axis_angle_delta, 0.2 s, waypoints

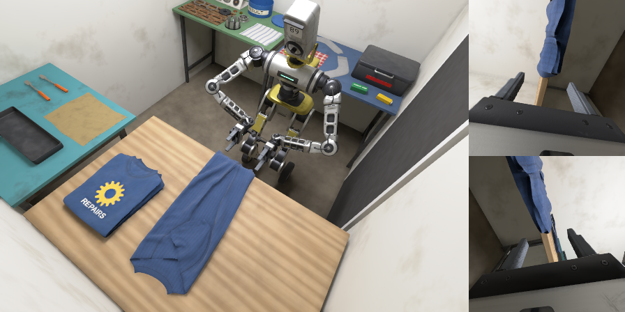R 468 -108 784, 100 -1 0, 0 0 100, 79. L 470 89 772, 100 0 0, 0 1 -100, 86. Base. Camera 1217 326 1841, -53 -28 -80, -55 83 8

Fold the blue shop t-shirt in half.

right position: 2.0 -0.2 -0.2; rotation: 0.26 -0.63 0.74 0.6
left position: 2.3 -0.1 -0.6; rotation: -0.16 0.92 -0.36 0.2
base: 0.0 0.0 0.0
